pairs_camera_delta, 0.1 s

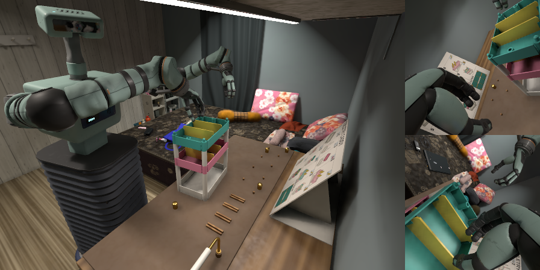R -22 -68 707, 28 91 32, 52 -42 74, 31, tips 13 17 105, 18 61 105, 4 61 106. L 122 -189 938, 5 93 36, -28 -33 90, 30, tips 13 -18 104, 18 -61 105, 3 -61 105. Base. Camera 1374, -2 -90 -44

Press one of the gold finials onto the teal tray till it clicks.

R: position x=-28 y=+25 z=-38 rotation rx=+1.5 ry=+0.7 rz=+3.1 grip=-1 thumb thumb_x=+0 thumb_y=+0 thumb_z=+0 index index_x=+0 index_y=+0 index_z=+0 | L: position x=+0 y=+0 z=+0 rotation rx=+0.1 ry=+0.0 rz=+0.0 grip=+1 thumb thumb_x=+0 thumb_y=+0 thumb_z=+0 index index_x=+0 index_y=-1 index_z=+0 middle middle_x=+0 middle_y=+0 middle_z=+0 | base forward=+0 left=+0 turn_left=+0.0
